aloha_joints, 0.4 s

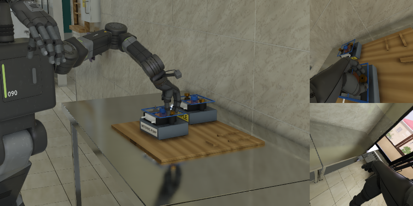R joints 113 42 -66 97 -99 105 -129, 463 -197 451, 0 0 -100, 100 0 0, 96, tips 15 -12 123, 21 106 124, 4 106 125, -13 107 122, -28 104 102. L joints 47 104 -62 123 58 -91 121, 256 565 123, 0 0 -100, 8 -100 0, 29, tips 15 -24 125, 24 -69 125, 6 -69 125, -10 -40 66, -21 -39 60. Torso joints 360. Camera 1436 -937 616, -63 74 -23, 77 64 -2
[0.816, 1.817, -1.083, 2.148, 1.004, -1.581, 2.117, 0.31, 0.015, -0.024, 0.125, 0.024, -0.069, 0.125, 0.006, -0.069, 0.125, -0.010, -0.040, 0.066, -0.021, -0.039, 0.060, 1.967, 0.736, -1.148, 1.689, -1.733, 1.836, -2.250, 1.00, 0.015, -0.012, 0.123, 0.021, 0.106, 0.124, 0.004, 0.106, 0.125, -0.013, 0.107, 0.122, -0.028, 0.104, 0.102, 0.360]

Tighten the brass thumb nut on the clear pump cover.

[0.812, 1.811, -1.080, 2.143, 1.007, -1.587, 2.115, 0.30, 0.015, -0.026, 0.125, 0.023, -0.068, 0.125, 0.006, -0.069, 0.125, -0.010, -0.040, 0.066, -0.021, -0.039, 0.060, 1.967, 0.735, -1.148, 1.688, -1.733, 1.836, -2.250, 1.00, 0.015, -0.012, 0.123, 0.021, 0.106, 0.124, 0.004, 0.106, 0.125, -0.013, 0.107, 0.122, -0.028, 0.104, 0.102, 0.360]
